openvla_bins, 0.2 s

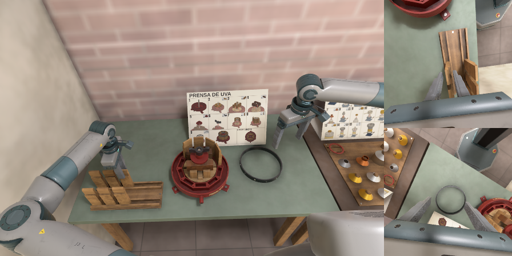R 389 51 873, 5 70 71, -93 30 -23, 108. L -304 193 936, 4 70 71, 2 71 -70, 32. Base. Camera 925, -5 -70 -71

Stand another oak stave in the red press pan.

128 128 128 128 128 128 214 128 128 128 127 129 128 64 128 128 128
